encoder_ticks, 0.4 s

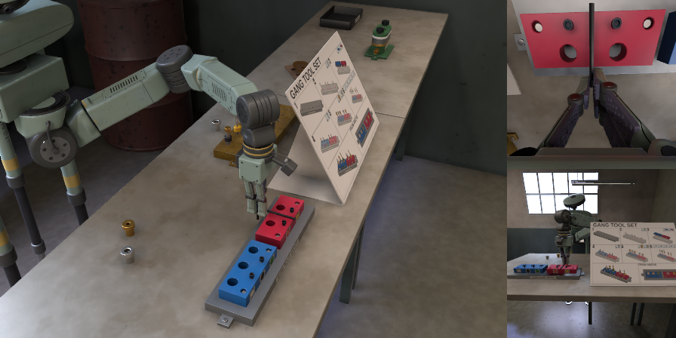R joints -53 110 85 90 70 95 -36, 759 52 58, 0 0 -100, -4 -100 0, 4. Torso joints 569. Base. Camera 1118 -765 767, -34 75 -56, 91 41 -1
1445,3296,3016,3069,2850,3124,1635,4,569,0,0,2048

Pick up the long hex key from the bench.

1446,3302,3010,3063,2843,3131,1637,0,570,0,0,2048
